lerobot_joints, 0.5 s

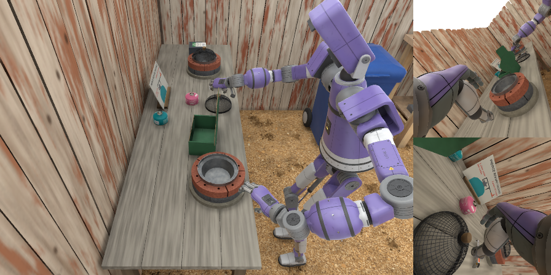R joints 33 54 -24 81 2 -58 30, 503 -564 124, -3 -60 -80, 95 -26 16, 61, tips 15 9 124, 21 85 126, 4 85 125, -12 85 122. L joints 64 89 -78 94 -2 46 66, 415 343 236, 36 -45 -82, -43 70 -57, 70, tips 15 -5 124, 21 -89 125, 4 -89 125, -13 -90 122. Torso joints 512. Base. Camera 589 975 1109, -1 -74 -67, -100 0 1
{"right_j1.pos": 33.5, "right_j2.pos": 53.8, "right_j3.pos": -23.8, "right_j4.pos": 80.8, "right_j5.pos": 2.3, "right_j6.pos": -58.4, "right_j7.pos": 30.1, "right_grip.pos": 64, "right_thumb_x.pos": 15.1, "right_thumb_y.pos": 8.5, "right_thumb_z.pos": 124.2, "right_index_x.pos": 20.9, "right_index_y.pos": 84.9, "right_index_z.pos": 125.6, "right_middle_x.pos": 4.0, "right_middle_y.pos": 84.6, "right_middle_z.pos": 125.1, "right_ring_x.pos": -12.3, "right_ring_y.pos": 85.3, "right_ring_z.pos": 121.6, "left_j1.pos": 64.0, "left_j2.pos": 89.4, "left_j3.pos": -77.7, "left_j4.pos": 93.9, "left_j5.pos": -2.1, "left_j6.pos": 46.5, "left_j7.pos": 65.8, "left_grip.pos": 72, "left_thumb_x.pos": 15.1, "left_thumb_y.pos": -4.6, "left_thumb_z.pos": 124.1, "left_index_x.pos": 20.8, "left_index_y.pos": -89.2, "left_index_z.pos": 125.4, "left_middle_x.pos": 3.6, "left_middle_y.pos": -89.2, "left_middle_z.pos": 124.9, "left_ring_x.pos": -12.6, "left_ring_y.pos": -89.7, "left_ring_z.pos": 121.9, "t1.pos": 512.5, "forward.pos": 0.0, "left.pos": 0.0, "turn_left.pos": 0.0}

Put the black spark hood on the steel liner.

{"right_j1.pos": 33.3, "right_j2.pos": 51.6, "right_j3.pos": -24.2, "right_j4.pos": 76.2, "right_j5.pos": 0.2, "right_j6.pos": -54.5, "right_j7.pos": 31.3, "right_grip.pos": 49, "right_thumb_x.pos": 15.2, "right_thumb_y.pos": 16.3, "right_thumb_z.pos": 124.3, "right_index_x.pos": 20.9, "right_index_y.pos": 77.1, "right_index_z.pos": 125.6, "right_middle_x.pos": 4.0, "right_middle_y.pos": 76.2, "right_middle_z.pos": 125.2, "right_ring_x.pos": -12.3, "right_ring_y.pos": 76.8, "right_ring_z.pos": 121.6, "left_j1.pos": 64.0, "left_j2.pos": 89.4, "left_j3.pos": -77.7, "left_j4.pos": 93.9, "left_j5.pos": -2.1, "left_j6.pos": 46.5, "left_j7.pos": 65.8, "left_grip.pos": 73, "left_thumb_x.pos": 15.2, "left_thumb_y.pos": -4.5, "left_thumb_z.pos": 124.1, "left_index_x.pos": 20.7, "left_index_y.pos": -89.8, "left_index_z.pos": 125.3, "left_middle_x.pos": 3.7, "left_middle_y.pos": -89.4, "left_middle_z.pos": 124.9, "left_ring_x.pos": -12.5, "left_ring_y.pos": -90.4, "left_ring_z.pos": 121.8, "t1.pos": 512.4, "forward.pos": 0.1, "left.pos": 0.0, "turn_left.pos": 0.0}
